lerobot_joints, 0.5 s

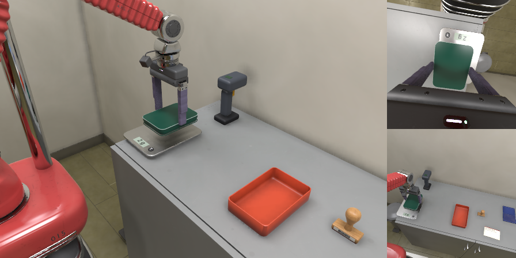R joints -82 18 102 0 60 -8, 97 525 97, 1 0 -100, -100 0 -1, 112. Camera 812 1 591, -64 56 -53, 66 76 0
{"j1.pos": -81.8, "j2.pos": 18.2, "j3.pos": 101.6, "j4.pos": -0.5, "j5.pos": 60.4, "j6.pos": -8.0, "grip.pos": 87}

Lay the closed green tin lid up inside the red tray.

{"j1.pos": -69.2, "j2.pos": 22.3, "j3.pos": 94.4, "j4.pos": -0.6, "j5.pos": 63.4, "j6.pos": -20.5, "grip.pos": 79}
